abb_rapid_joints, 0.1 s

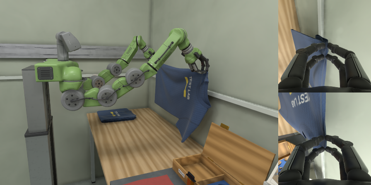R joints 11 93 19 29 148 119 132, 783 -300 546, 71 1 -71, 71 2 71, 0, tips 18 -9 145, 18 8 145, -18 8 145, -18 -7 144. L joints 12 90 21 32 147 122 -49, 774 309 544, 71 0 -71, 71 1 71, 2, tips 18 12 146, 18 -6 142, -18 -7 143, -18 10 145. Torso joints 619. Base. Camera 84 -1196 650, 32 92 -22, 94 -33 2
T_ROB_R: MoveAbsJ [11.3,93.4,18.8,29.0,148.3,118.7,131.5], vmax, fine, tool0;
T_ROB_R: g_MoveTo 0.2;
T_ROB_R: Set_thumb [18.2,-8.6,144.7];
T_ROB_R: Set_index [18.4,7.7,144.6];
T_ROB_R: Set_middle [-18.4,8.2,144.9];
T_ROB_R: Set_ring [-18.4,-7.4,144.0];
T_ROB_L: MoveAbsJ [12.4,90.5,21.0,32.0,146.8,122.3,-48.9], vmax, fine, tool0;
T_ROB_L: g_MoveTo 2.3;
T_ROB_L: Set_thumb [18.0,12.5,146.0];
T_ROB_L: Set_index [18.4,-5.8,142.4];
T_ROB_L: Set_middle [-18.4,-7.2,143.5];
T_ROB_L: Set_ring [-18.4,10.2,145.2];
Set_torso [618.7];
Set_base [0.0,0.0,0.0];

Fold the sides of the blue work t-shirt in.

T_ROB_R: MoveAbsJ [11.3,93.0,19.2,29.3,148.1,119.0,131.4], vmax, fine, tool0;
T_ROB_R: g_MoveTo 0.0;
T_ROB_R: Set_thumb [18.3,12.3,133.0];
T_ROB_R: Set_index [18.4,-22.0,125.9];
T_ROB_R: Set_middle [-18.4,-22.2,125.5];
T_ROB_R: Set_ring [-18.4,21.9,125.3];
T_ROB_L: MoveAbsJ [12.5,90.1,21.3,32.3,146.7,122.5,-49.0], vmax, fine, tool0;
T_ROB_L: g_MoveTo 0.0;
T_ROB_L: Set_thumb [18.5,-11.1,132.7];
T_ROB_L: Set_index [18.4,20.5,126.6];
T_ROB_L: Set_middle [-18.4,19.9,126.7];
T_ROB_L: Set_ring [-18.4,-21.8,125.2];
Set_base [0.1,-0.1,0.0];
